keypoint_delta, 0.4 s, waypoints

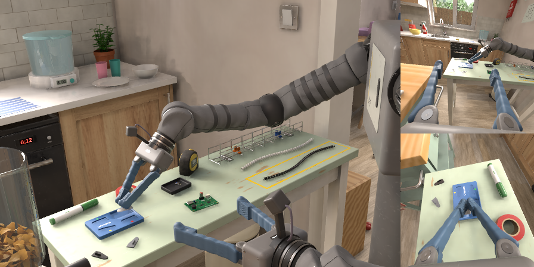R -216 564 986, -57 69 -45, -62 0 78, 0. L 5 413 654, -63 7 77, 77 5 63, 124. Camera 611, -2 37 93, 100 4 0

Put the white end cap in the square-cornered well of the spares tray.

R490506513500501500500501500
